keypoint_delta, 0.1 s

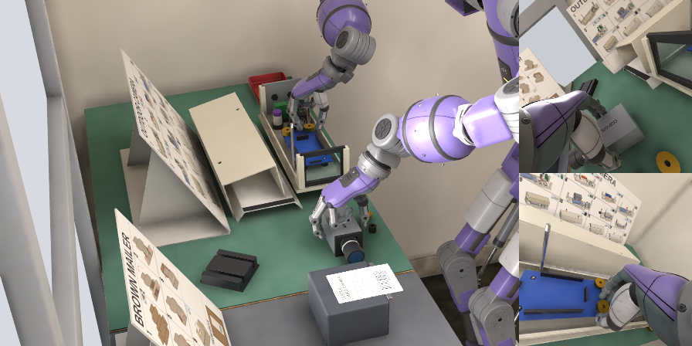R 57 922 1671, 0 100 -1, -96 0 28, 26, tips 15 26 124, 24 67 126, 6 67 125, -10 40 66. L 103 964 1322, 0 100 -2, 98 0 21, 71, tips 15 -4 125, 24 -89 126, 6 -90 125, -10 -40 66. Base. Camera 959, -3 53 85, 100 6 0

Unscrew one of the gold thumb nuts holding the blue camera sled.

R500501500491499501510499501t500505500i500494500m500495500r500500499 L500500500496500499505500501t500500500i500500500m500499500r500500500 B500500500
